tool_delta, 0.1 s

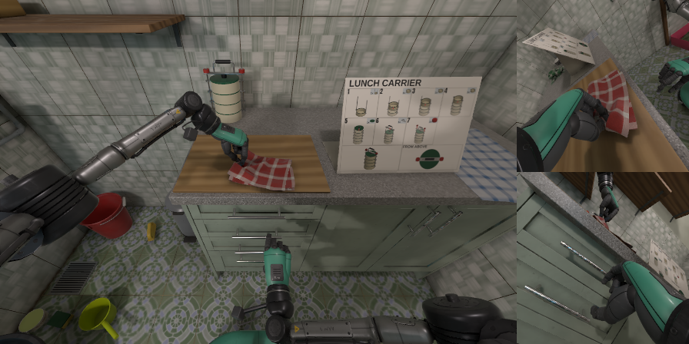R 36 602 275, 0 63 77, 0 -77 63, 31, tips 15 15 125, 15 78 125, 6 43 74, -10 40 66, -21 39 60. L -63 398 460, 7 100 0, -100 7 -5, 0, tips 8 -48 120, 22 -50 123, 6 -45 63, -10 -43 56, -22 -42 51. Base. Head 0 40. Camera 1363, 0 69 72, 100 0 0

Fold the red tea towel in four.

R500500500t500501500i500500500m500500500r500500500l500500500 L500498487500500500500t509489496i497513493m500500500r500500500l501501501 B500500500 E500500
